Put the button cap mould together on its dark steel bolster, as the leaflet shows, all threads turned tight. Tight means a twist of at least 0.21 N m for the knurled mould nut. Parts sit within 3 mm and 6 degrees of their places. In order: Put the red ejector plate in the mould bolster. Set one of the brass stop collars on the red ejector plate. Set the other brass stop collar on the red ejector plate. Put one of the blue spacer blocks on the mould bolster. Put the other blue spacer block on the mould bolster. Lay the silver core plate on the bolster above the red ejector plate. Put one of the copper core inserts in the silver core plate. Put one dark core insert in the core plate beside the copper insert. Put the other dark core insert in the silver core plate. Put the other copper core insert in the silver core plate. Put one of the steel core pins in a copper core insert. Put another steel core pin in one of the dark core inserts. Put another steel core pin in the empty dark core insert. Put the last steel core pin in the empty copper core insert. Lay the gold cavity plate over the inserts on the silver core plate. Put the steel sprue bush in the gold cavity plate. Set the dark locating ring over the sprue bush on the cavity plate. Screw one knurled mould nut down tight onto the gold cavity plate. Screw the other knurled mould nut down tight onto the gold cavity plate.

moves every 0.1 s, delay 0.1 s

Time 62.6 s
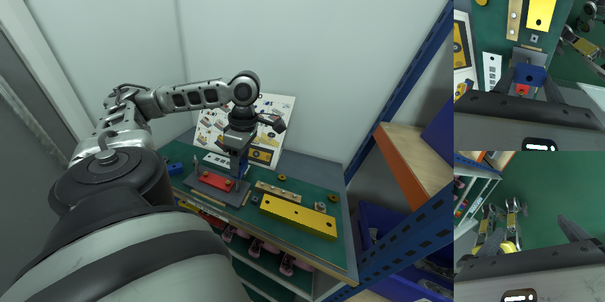C535 R573553185500600500553500415110e573531120 L509575332500600500453500412058e439534342 E558535

L499531500
L500532500
L500532500
L500530500
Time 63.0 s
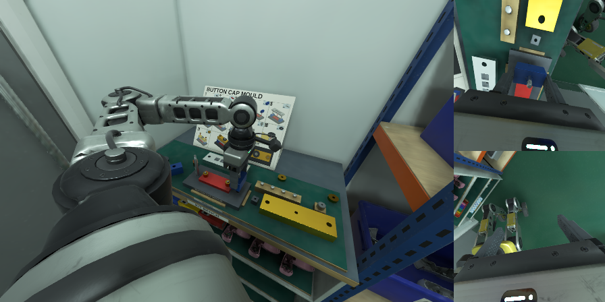C535 R573553185500600500553500415110e573531120 L509589332500600500453500412058e437535342 E558535

L500520500
L500509500
hold
hold
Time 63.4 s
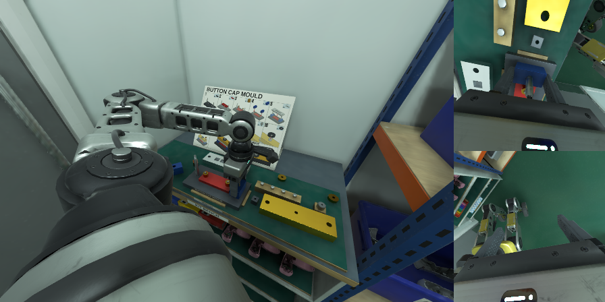C535 R573553185500600500553500415110e573531120 L509596332500600500453500412058e438535342 E558535

hold
L500501500500500500510
L500501500500500500509
hold
hold
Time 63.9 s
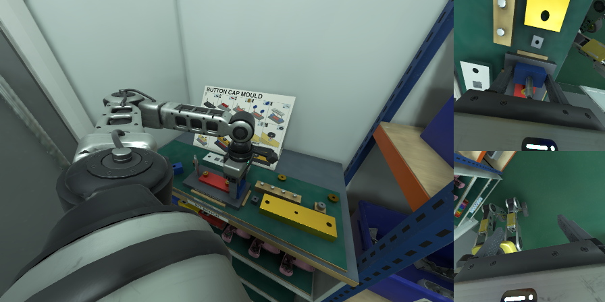C535 R573553185500600500553500415110e573531120 L509596332500600500453500412067e437535342 E558535

L500494500
L500483500
L496480501500501500500
L490485505500503500500
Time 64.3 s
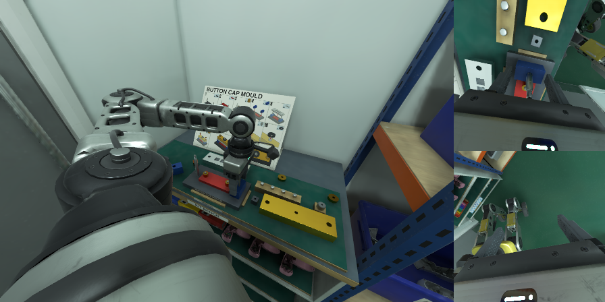C535 R573553185500600500553500415110e573531120 L509592332500600500452500412067e437535342 E558535

L475494512500508500500
L457500520500514500500e458495471
L444503525500518501505
L440504528500519500500
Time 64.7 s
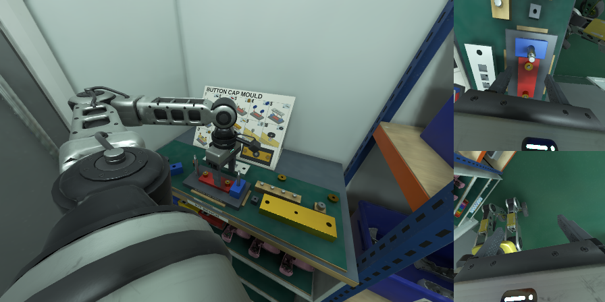C535 R573553185500600500553500415110e573531120 L495590338500600500440500420067e426533334 E558535

L438505529500520500500
L438504529500520500500
L438504529501520501500e478496463
L439504528501520501500e485500471
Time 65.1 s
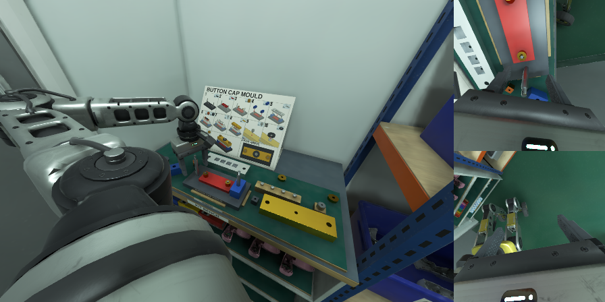C535 R573553185500600500553500415110e573531120 L469592351501600499420500440072e409529315 E558535

L449503524500517501500e490501480
L465502517500512500500
L481502509500507500500
L493500503
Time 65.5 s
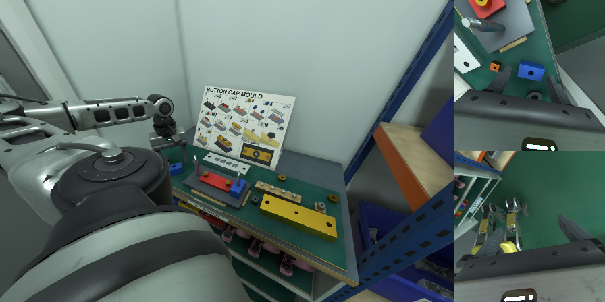C535 R573553185500600500553500415110e573531120 L450593360501600499409500459072e404529305 E558535

L499500501
hold
hold
L500507500
L500514500
